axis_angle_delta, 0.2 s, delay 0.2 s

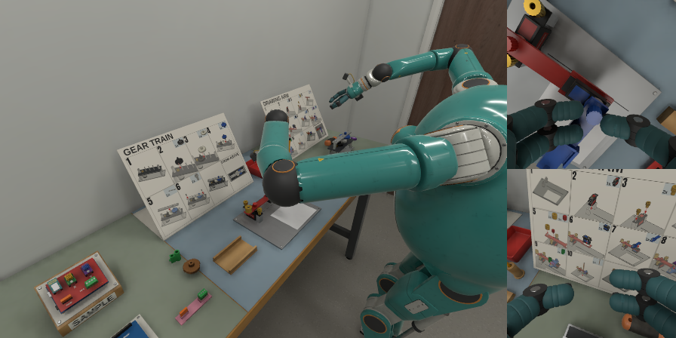R 527 -267 236, 73 27 -63, 36 -93 1, 30, tips 0 -24 129, 12 23 131, -12 23 131. L 464 228 84, -1 0 -100, 55 -83 0, 14, tips 0 16 129, 12 -15 131, -12 -14 131. Base. Camera 38 826 589, 57 -65 -51, -76 -65 -2

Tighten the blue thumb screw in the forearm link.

right position: 0.0 0.0 0.0; thumb: 0.0 -0.1 0.0; index: 0.0 0.0 0.0; middle: 0.0 0.0 0.0
left position: 0.4 -0.2 0.0; rotation: 0.01 0.00 1.00 47.1; gripper: 1.4; thumb: 0.0 0.0 0.0; index: 0.0 0.0 0.0; middle: 0.0 0.0 0.0
